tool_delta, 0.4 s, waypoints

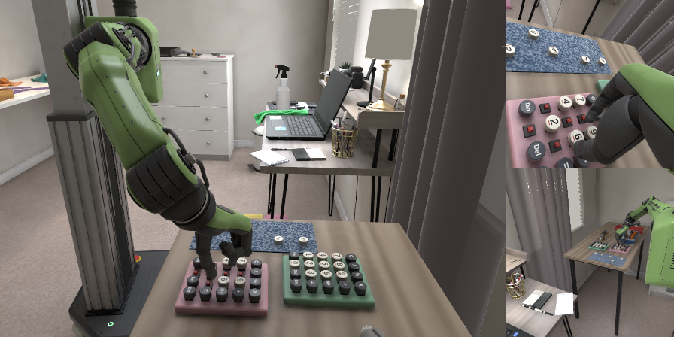R -48 370 492, 0 100 1, 72 -1 69, 15, tips 15 26 125, 16 68 125, 6 44 74, -10 40 66. Base. Camera 434, 0 37 93, 100 -1 0

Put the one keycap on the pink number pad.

R530654521495525547501t500499500i500501500m500500501r500500500 B500500500
